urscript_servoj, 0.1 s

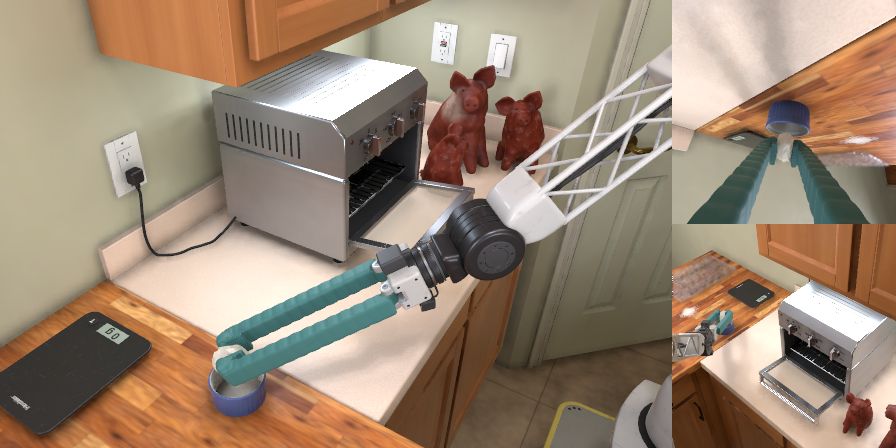R joints -42 9 124 0 -17 -1, 761 622 1006, 68 60 -43, -66 75 -1, 25. Torso joints 181. Camera 316 1033 1641, 45 -70 -56, -84 -54 0
servoj([-0.7263, 0.1547, 2.1567, 0.0067, -0.2978, -0.0112])
rq_move(221)
set_torso([0.181])

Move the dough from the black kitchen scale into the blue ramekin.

servoj([-0.7270, 0.1702, 2.1786, 0.0094, -0.3434, -0.0147])
rq_move(167)
